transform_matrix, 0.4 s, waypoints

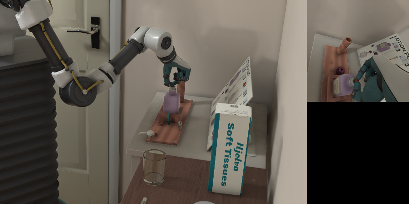R 519 -303 134, 0 0 -100, 99 14 0, 0, tips 17 35 106, 19 54 108, 6 44 69, -10 41 61, -22 40 55. Base. Camera -581 -1589 823, 56 72 -41, 80 -60 4
matrix: -0.138 0.990 -0.005 0.519 0.990 0.138 0.000 -0.303 0.001 -0.005 -1.000 0.134; gripper: 0.000; thumb: 0.017 0.035 0.106; index: 0.019 0.054 0.108; middle: 0.006 0.044 0.069; ring: -0.010 0.041 0.061; little: -0.022 0.040 0.055
base: 0.000 0.000 0.000

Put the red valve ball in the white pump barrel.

matrix: -0.138 0.990 -0.005 0.522 0.990 0.138 0.000 -0.303 0.000 -0.005 -1.000 0.132; gripper: 0.001; thumb: 0.017 0.037 0.105; index: 0.019 0.051 0.107; little: -0.021 0.040 0.055
